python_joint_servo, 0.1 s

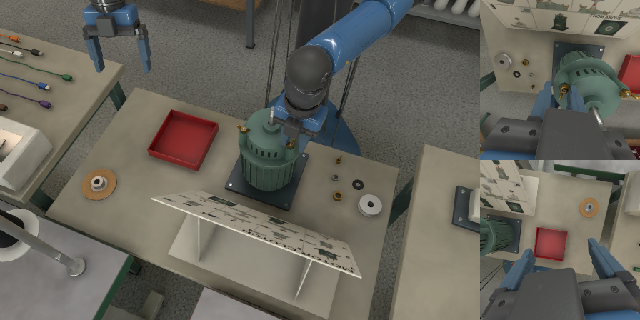R joints 39 5 116 15 -107 -42, 434 -426 351, 34 6 -94, 17 -99 0, 94. L joints -31 20 77 0 -98 15, 492 -33 246, 0 0 -100, -27 -96 0, 30. Torso joints 845. Base. Camera 938 -45 914, -49 -13 -86, -20 98 -3
right.servo_j([0.672, 0.079, 2.029, 0.268, -1.861, -0.730])
right.gripper.move(0.094)
left.servo_j([-0.542, 0.357, 1.353, 0.000, -1.708, 0.264])
left.gripper.move(0.030)
torso.move(0.845)
base.move(0.000, 0.000, 0.000)

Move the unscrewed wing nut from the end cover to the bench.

left.servo_j([-0.558, 0.364, 1.335, -0.001, -1.698, 0.280])
